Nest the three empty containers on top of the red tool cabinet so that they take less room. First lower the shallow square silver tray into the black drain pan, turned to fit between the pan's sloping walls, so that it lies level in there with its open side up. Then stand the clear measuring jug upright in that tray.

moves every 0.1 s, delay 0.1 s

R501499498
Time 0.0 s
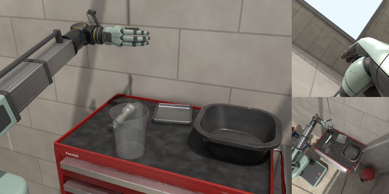C524 R496548503595501531531498405096t515488623i521606624m504606625r487607622e432558490

R501497498
R501490498e500492501
R501481499e500482501
R500472499e500473501
R500467498e500468501
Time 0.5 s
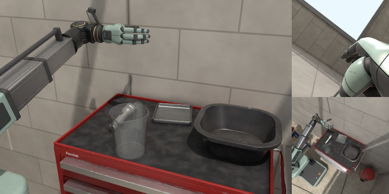C524 R496547503595501531531498405096t515488623i521606624m504606625r487607622e432555490

R500466498e500467501
R501467498e500468501
R501469498e500470501
R501471498e500472501
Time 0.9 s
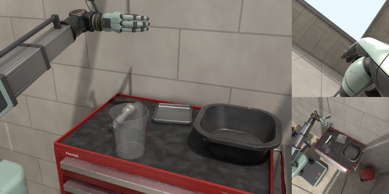C524 R496535503595501531531498405096t515488623i521606624m504606625r487607622e431544490

R501477498e500477501
R501485498
hold
hold
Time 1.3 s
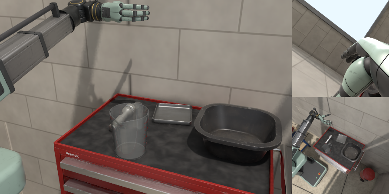C524 R496527503595501531531498405096t515488623i521606624m504606625r487607622e432536490

hold
hold
Ri501500500r500495501
Rm501500500r500472499
Ri502500500m502500500r501440477
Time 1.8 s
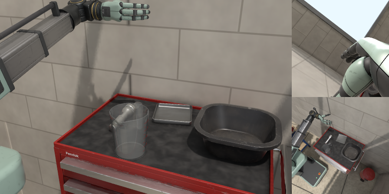C524 R496526503595501531531498405096t515488623i522605624m504606625r487604622e432536490

Rr502441452
Rr505466451
Rr502492467
hold
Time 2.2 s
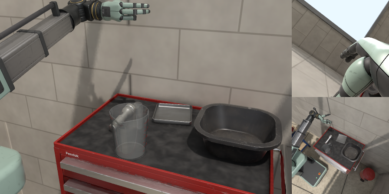C524 R496526503595501531531498405096t515488623i523606624m506606625r490540580e432536490

Rr500500495
R502501498500500501500t500503501i501494501m500497500r500500498
R504505498498498502500t500506501i501491501m500494500
R508511497495496505500t500509501i500489501m500491500
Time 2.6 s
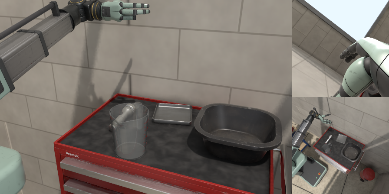C524 R496527503595502531531498405096t515489623i524602625m506605625r490540567e432536490

R514520495492494508500t500510501i500490500m500490500
R519528494489492511500t500510500i500489500m500489500
R523534493487490513500t500511500i500489500m500489500
R524536493486489514500t500511500i500489500m501489500
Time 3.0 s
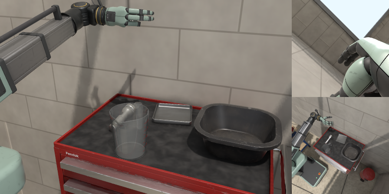C524 R501535502592514537539492408073t515502625i524588625m506592625r490540566e434538486

R525536493486488514500t500511500i500489500m501489500
R524536494485488515500t500511500i500489500m500489500
R525536494485489515500t500510500i500489500m500489500
R525537494485489515500t500510500i500489500m500489500
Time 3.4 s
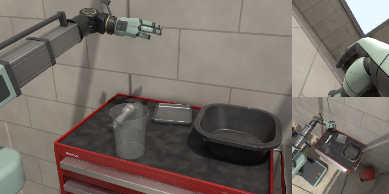C524 R509548501582536545553484416046t515515625i524574626m506578625r490540566e441542478

R525537494486489514500t500510500i500494500m500489500
R525536494486488514500t500510500i500495500m500495500
R525536494486488514500t500504500m500495500
R525536495485489515500t500504500m500496500
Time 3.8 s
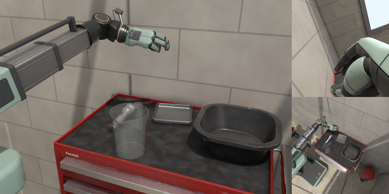C524 R517562500568556547566480427025t515526625i524565626m506567625r490540566e449546473

R525537495485489515500t500504499i500497499m500497499r500500499
R525537495485489515500t500501500i500499500m500499500
R525536495486489514500t500501500
R524536496486489514500i500501500
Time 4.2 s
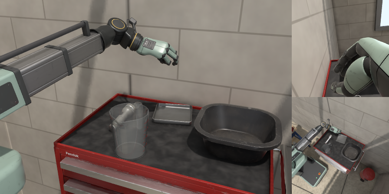C524 R524576498551574543578481440019t515529624i524563625m506564625r490540566e460549470

R524536496485489514500t500501500r500500501
R524537496485488515500m500499500
R524536496485488515500
R524536496486489515500
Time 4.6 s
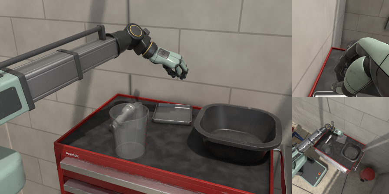C524 R532589497532588534588486454019t515530624i524564625m506564625r490540566e473552469

R524536497486489514500
R523536497486489514500
R523536498485489514500
R522535498485489514500
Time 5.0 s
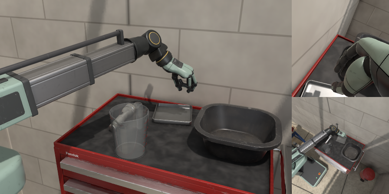C524 R539602496513597522595494468019t515530624i524564625m506563625r490540566e487557471

R520534498486489514500
R517529498487490513500
R512522498490492510500
R508514499493495507500
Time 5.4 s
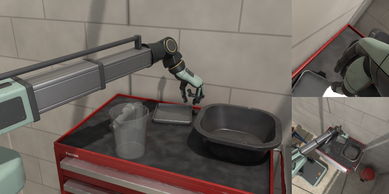C524 R545614495496600506598505480019t515530624i524564625m506563625r490540566e500562475

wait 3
R500499499
hold
hold
R500498498
hold
hold
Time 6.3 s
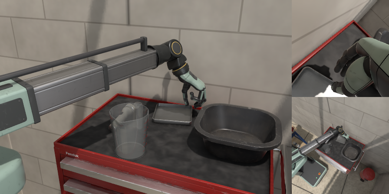C524 R546617495491600501598509483019t515530624i524564625m506563625r490540566e505564477

hold
R500504498
R500510497
R500518496501499500500
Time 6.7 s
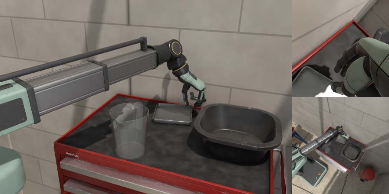C524 R546617495491600501598509483019t515530624i524564625m506563625r490540566e505564477

R500523495
R500523496
R501518497
R501510498
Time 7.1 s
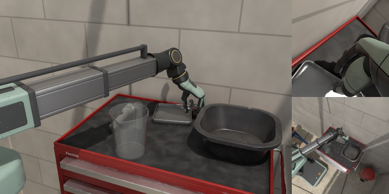C524 R546625494491600502598509484019t515530624i524564625m506563625r490540566e505571476

hold
hold
R500499499
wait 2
R500500499t500504500i500497500m500496500
Rt500505500i500496500m500495500
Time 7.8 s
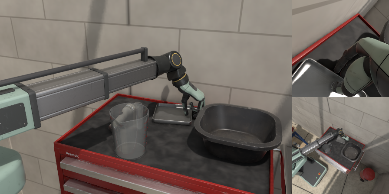C524 R546627494491600502598509484018t515530624i524564625m506563625r490540566e505573476

Rt500505500i500496500m500495500
Rt500505500i500495500m500494500
Rt500505500i500496500m500495500
Rt500505500i500495500m500499500
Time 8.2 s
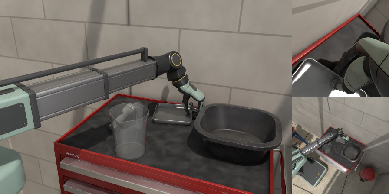C524 R546627494491600502598509484007t515536625i524558625m506557626r490540566e505573476

Rt500505500i500495500
Rt500506499i500495500
Rt500506497i499497498m500495498r500500499
Rt501517493i498493496m499490496r500500497
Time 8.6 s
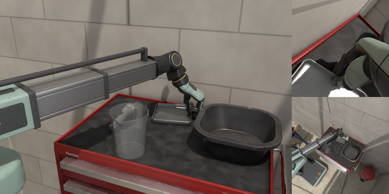C524 R546627494491600502598509484001t515539625i524555626m506557626r490540566e505573476

Rt503526487i496488494m499486493
R500498499t504528486i497487494m499487493r500500497
R499492499499500498500t504527487r500500497
R498483499499500496500
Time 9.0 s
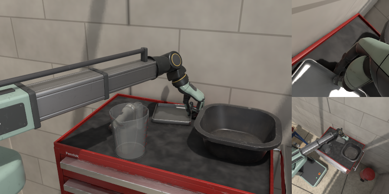C524 R546627494491600502598509484000t516541624i524554625m508554625r490540563e505573476

R496470499499500494500t503526487m497487493r500500497
R495458499499501493500r500500497
R496448496499502495500
R499445490500503497500r500501497
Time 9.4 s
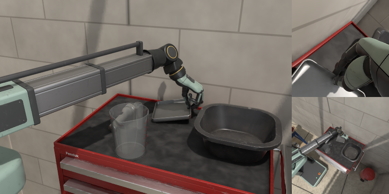C524 R545619494497600501599503483000t516541624i524553624m509554625r490540560e501568476

R512452477500504499500i497490496
R525463463500505500500
R535473453500505500500r500501499
R540480449500506500500
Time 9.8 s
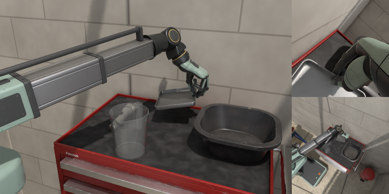C524 R549602486500600500598500478000t516540624i524553625m509554625r490541557e502554472

R541483448500505500500
R542486448500505500500
R542487447500505500500t503528486m496486492r500501499
R542488447500505500500
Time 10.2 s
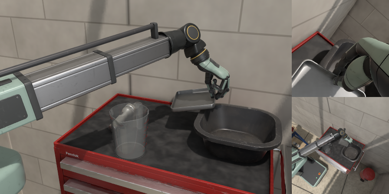C524 R563597469500600500596500472000t516540624i524553625m509554625r490542556e514549459

R542488447500505500500
R542489448500505500500m499487493
R541490449500505500500
R539491451500505501500m501489494
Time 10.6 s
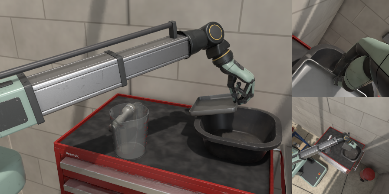C524 R577593451500600500594500467000t515540624i524554625m502552624r490543555e527546445

R531493461500504501500i497488495m504491496
R523494471500503500500
R512496484
R505497492t501528486m499489493
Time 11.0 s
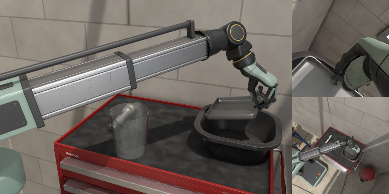C524 R588591439500600500593500463000t517540624i524554625m507553625r490543555e538544435

hold
hold
hold
R500506499500499501500
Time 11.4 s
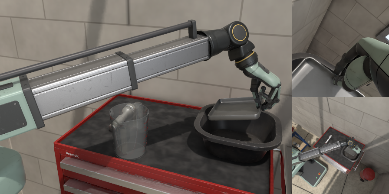C524 R588591438500600500593500462000t516540624i524554625m506553624r490543555e539544433

R500515499500497501500
R501528498499495501500
R501538497499494501500
R500542498499494501500
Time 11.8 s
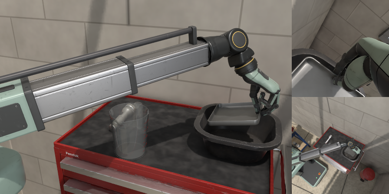C524 R589597438500600499594500466000t516540624i524554625m506553624r490543555e539548433

R499541499499496499500t500527487
R499535499498498494500
R498531499496499489500
R498528499494500485500
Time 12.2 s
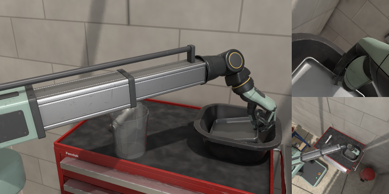C524 R589611437503600497595496470000t516541624i524554625m506553624r490543555e538561432

R498526500493500483500
R499521500494500485500
R499514500495499489500
R499508500t500523489i497485493m499485492
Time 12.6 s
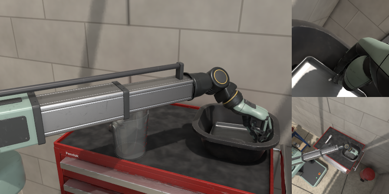C524 R589620437520597490593477471000t516544623i524556626m506555625r490543555e531574434

R500503499499500497500
R500502499
Rt499521490m495483490
hold
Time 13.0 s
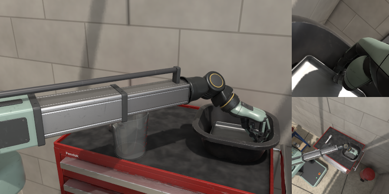C524 R589621437524596488592473472000t517544623i525556626m510555626r490543555e528578435

hold
Rt499511495i498492497m497491495
Rt499500500i500501500m499500500
R499499498t500499500m500501500
R499498499
R499498499t500499500i500500499m501500499
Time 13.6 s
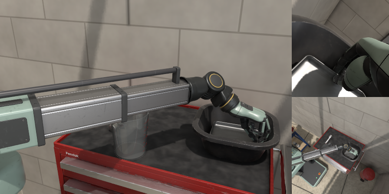C524 R589621437524596488592473472000t517543623i525559626m509557627r490543555e528578435

Rt500498500i500501499m500500499
Rt499494500i500505500m500505499r500500501
Rt498490501i500506500m499507499r500498505
Rt498488501i499504500m498505499r500499505
Rt498488502i499500500m498503500r500499505
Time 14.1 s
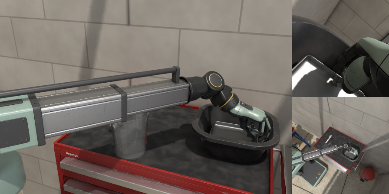C524 R588620437524596488592473472008t516539623i525563626m509561625r490543557e528578435

Rt498489502i499498500r500499505
R500496499500500500500m498502501r500499505
R499489499t499491502m498502501r500499504
R496474500499500500500t499490501i499502500m497504501
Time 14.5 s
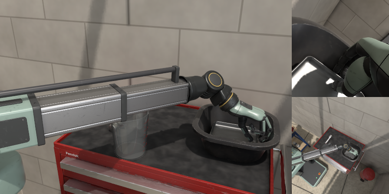C524 R588620438525596488592473472016t515531624i524562625m507562625r490541564e528577435

R492456501t500498500m499503500
R483446501501501500500t501503500m501501500
R469446498505503500500t501506500i500501500
R455455493508505501500m501499500
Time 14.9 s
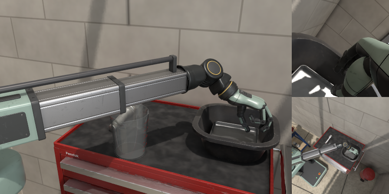C524 R586608438525596487592473471025t514524625i523564625m505566625r490540566e525567436

R443467488511507502500
R436478485513509503500
R433484484514509503500
R432485484515509503500
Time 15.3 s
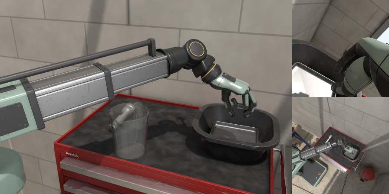C524 R569596436522597497590478462021t515529625i523564625m506565625r490540566e510555431

R432485484515509503500
R432485483515510503500
R432485483515510503500
R432486483515510503500
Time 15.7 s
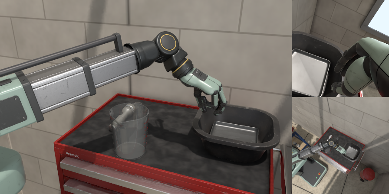C524 R545591431520597512586488450021t515529625i523564625m506565625r490540566e489550422

R432487483515510503500
R432488483516510504500
R432489483516510504500
R433491483517511504500
